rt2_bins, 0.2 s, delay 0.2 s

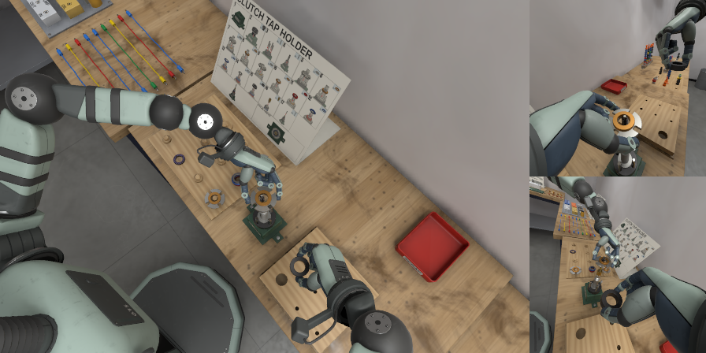R 403 -252 270, -25 37 -90, 83 56 0, 17, tips 12 19 104, 12 59 105, 5 38 53, -8 37 47. L 475 -103 211, -50 -51 -70, -72 70 0, 35, tips 13 -8 104, 13 -72 105, 6 -37 53, -8 -36 47. Base. Camera 325 -253 847, 28 26 -93, 63 -77 -3

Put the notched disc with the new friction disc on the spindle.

0 128 128 128 128 128 128 248 128 128 128 128 128 128 128 128 128 128 128 128 128 128 124 128 128 128 194 128 128 128 128 128 128 128 128 128 128 128 128 128 128 128
